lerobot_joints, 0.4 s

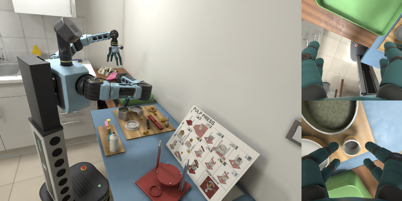R joints 82 30 -91 109 -98 87 129, 407 -56 874, 0 0 -100, -64 76 0, 46, tips 19 -31 131, 19 32 131, -19 32 131, -19 -32 131. L joints 119 32 -99 69 -69 105 -52, 536 200 1132, 0 0 -100, 0 -100 0, 112, tips 19 66 131, 19 -66 131, -19 -66 131, -19 66 131. Torso joints 660. Base. Camera -354 -947 1508, 70 56 -45, 66 -75 10
{"right_j1.pos": 82.2, "right_j2.pos": 30.0, "right_j3.pos": -91.3, "right_j4.pos": 108.7, "right_j5.pos": -98.0, "right_j6.pos": 87.4, "right_j7.pos": 128.8, "right_grip.pos": 41, "right_thumb_x.pos": 18.6, "right_thumb_y.pos": -30.8, "right_thumb_z.pos": 130.8, "right_index_x.pos": 18.6, "right_index_y.pos": 31.7, "right_index_z.pos": 131.1, "right_middle_x.pos": -18.6, "right_middle_y.pos": 31.7, "right_middle_z.pos": 131.1, "right_ring_x.pos": -18.6, "right_ring_y.pos": -31.7, "right_ring_z.pos": 130.9, "left_j1.pos": 119.2, "left_j2.pos": 32.1, "left_j3.pos": -98.9, "left_j4.pos": 69.3, "left_j5.pos": -69.2, "left_j6.pos": 105.0, "left_j7.pos": -52.0, "left_grip.pos": 100, "left_thumb_x.pos": 18.6, "left_thumb_y.pos": 66.1, "left_thumb_z.pos": 131.0, "left_index_x.pos": 18.6, "left_index_y.pos": -66.1, "left_index_z.pos": 131.0, "left_middle_x.pos": -18.6, "left_middle_y.pos": -66.1, "left_middle_z.pos": 131.0, "left_ring_x.pos": -18.6, "left_ring_y.pos": 66.1, "left_ring_z.pos": 131.0, "t1.pos": 660.1, "forward.pos": 0.0, "left.pos": 0.0, "turn_left.pos": 0.0}

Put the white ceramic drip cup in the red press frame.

{"right_j1.pos": 78.7, "right_j2.pos": 29.4, "right_j3.pos": -94.2, "right_j4.pos": 107.0, "right_j5.pos": -102.5, "right_j6.pos": 83.7, "right_j7.pos": 128.5, "right_grip.pos": 28, "right_thumb_x.pos": 18.6, "right_thumb_y.pos": -22.9, "right_thumb_z.pos": 130.9, "right_index_x.pos": 18.6, "right_index_y.pos": 24.1, "right_index_z.pos": 131.1, "right_middle_x.pos": -18.6, "right_middle_y.pos": 24.1, "right_middle_z.pos": 131.1, "right_ring_x.pos": -18.6, "right_ring_y.pos": -24.1, "right_ring_z.pos": 131.0, "left_j1.pos": 119.2, "left_j2.pos": 32.1, "left_j3.pos": -98.9, "left_j4.pos": 69.4, "left_j5.pos": -69.2, "left_j6.pos": 105.0, "left_j7.pos": -51.9, "left_grip.pos": 100, "left_thumb_x.pos": 18.6, "left_thumb_y.pos": 66.1, "left_thumb_z.pos": 131.0, "left_index_x.pos": 18.6, "left_index_y.pos": -66.1, "left_index_z.pos": 131.0, "left_middle_x.pos": -18.6, "left_middle_y.pos": -66.1, "left_middle_z.pos": 131.0, "left_ring_x.pos": -18.6, "left_ring_y.pos": 66.1, "left_ring_z.pos": 131.0, "t1.pos": 660.2, "forward.pos": 0.0, "left.pos": 0.1, "turn_left.pos": 0.0}
